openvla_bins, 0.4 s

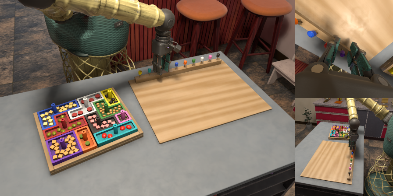R 63 -139 1128, -1 73 68, -75 45 -50, 32. Base. Camera 748, 2 -73 -69

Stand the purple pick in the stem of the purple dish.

128 128 129 128 128 128 15 128 128 128
